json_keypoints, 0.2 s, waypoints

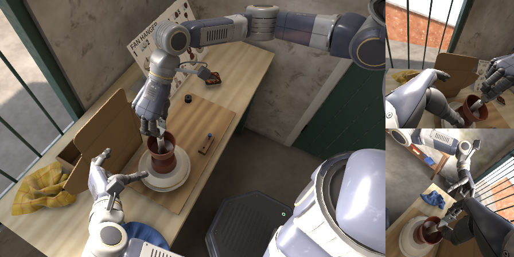R 480 96 324, 0 0 -100, -1 100 0, 27, tips 16 25 124, 24 67 125, 6 67 125, -10 43 56, -22 42 51. L 499 226 302, 1 -82 -57, -100 -1 0, 96, tips 15 12 123, 24 -105 124, 6 -106 126, -10 -40 66, -22 -39 60. Base. Camera 229 390 910, 24 -48 -84, -87 -48 3
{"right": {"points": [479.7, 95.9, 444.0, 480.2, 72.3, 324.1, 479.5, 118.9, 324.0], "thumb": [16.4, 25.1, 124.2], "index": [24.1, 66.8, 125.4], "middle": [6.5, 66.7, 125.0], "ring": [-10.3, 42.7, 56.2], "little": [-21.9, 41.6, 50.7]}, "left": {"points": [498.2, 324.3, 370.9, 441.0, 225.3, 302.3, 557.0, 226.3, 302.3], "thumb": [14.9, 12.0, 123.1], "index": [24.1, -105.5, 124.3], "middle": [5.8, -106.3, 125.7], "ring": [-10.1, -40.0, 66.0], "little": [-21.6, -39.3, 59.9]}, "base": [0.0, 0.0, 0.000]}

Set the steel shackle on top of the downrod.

{"right": {"points": [482.6, 94.9, 439.4, 481.0, 80.0, 319.3, 480.3, 111.7, 319.5], "thumb": [18.5, 45.2, 118.2], "index": [22.6, 55.8, 122.4], "middle": [6.0, 56.9, 121.2], "ring": [-10.6, 42.2, 55.9], "little": [-21.5, 41.6, 50.6]}, "left": {"thumb": [14.9, 11.5, 123.3], "index": [24.1, -105.6, 124.8], "middle": [5.8, -105.9, 125.8], "ring": [-10.2, -40.3, 65.4], "little": [-21.4, -39.0, 59.4]}}
